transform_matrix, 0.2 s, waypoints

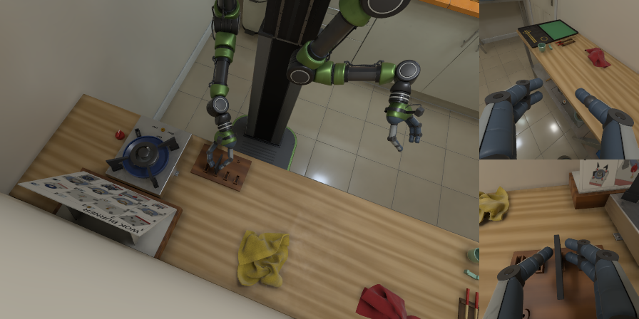R 461 -112 87, 82 -3 -58, -4 -100 0, 18, tips 0 -18 145, 12 17 147, -12 17 146. L 240 517 309, 53 63 -57, 76 -65 0, 50, tips 0 34 145, 12 -33 147, -12 -33 147. Base. Camera 866 75 1190, -38 -9 -92, -33 94 4
right matrix: 0.575 -0.038 0.817 0.461 -0.021 -0.999 -0.032 -0.112 0.818 0.001 -0.575 0.087; gripper: 0.018; thumb: 0.000 -0.018 0.145; index: 0.012 0.017 0.147; middle: -0.012 0.017 0.146
left matrix: 0.372 0.763 0.528 0.240 0.435 -0.646 0.627 0.517 0.820 -0.004 -0.573 0.309; gripper: 0.050; thumb: 0.000 0.034 0.145; index: 0.012 -0.033 0.147; middle: -0.012 -0.033 0.147
base: 0.000 0.000 0.000

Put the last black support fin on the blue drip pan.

right gripper: 0.010; thumb: 0.000 -0.014 0.145; index: 0.012 0.011 0.146; middle: -0.012 0.012 0.146
left matrix: 0.373 0.763 0.527 0.240 0.435 -0.646 0.627 0.517 0.820 -0.005 -0.573 0.309; index: 0.012 -0.033 0.146; middle: -0.012 -0.033 0.146
